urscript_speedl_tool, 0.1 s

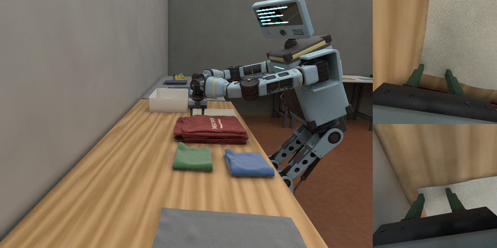R 89 423 1742, 1 100 0, 100 -1 -3, 53. L 73 421 1420, 0 100 0, 100 0 -2, 53. Base. Camera 441, 1 30 95, 100 -2 0

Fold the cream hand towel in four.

speedl(in_tool([0.001, -0.002, 0.004, 0.00, 0.00, 0.00]), a=5) # right
rq_move(132) # right
speedl(in_tool([-0.001, 0.000, 0.004, -0.05, -0.01, 0.00]), a=5) # left
rq_move(132) # left
set_base([0.000, 0.000, 0.00])
